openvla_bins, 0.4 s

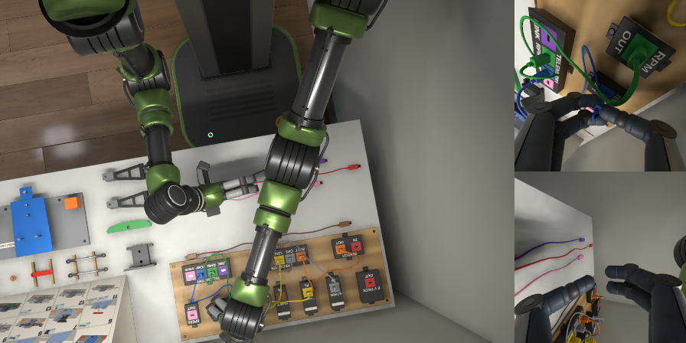R -3 33 1288, 94 -22 27, 23 -19 -95, 13, tips 0 -16 129, 12 15 130, -12 15 131. L -101 352 1335, -46 -5 89, 48 83 29, 0, tips 0 7 127, 12 -9 131, -12 3 127. Base. Camera 1401, 0 -8 -100

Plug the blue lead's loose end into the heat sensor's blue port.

128 128 128 128 128 128 28 128 128 128 128 128 128 128 128 128 128 128 129 128 128 128 0 128 123 122 128 132 125 128 131 125 128 128 128
